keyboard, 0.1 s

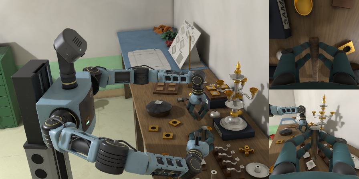R 234 782 1106, 40 2 92, 92 -3 -40, 14, tips 18 -14 131, 19 17 130, -19 16 130, -19 -15 130. L 278 917 1490, 0 100 2, -99 0 -13, 19, tips 18 17 130, 19 -17 130, -19 -16 131, -19 19 131. Base. Camera 967, -3 45 89, 100 6 0

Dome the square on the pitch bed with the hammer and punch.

R> x14 L> f7 x15
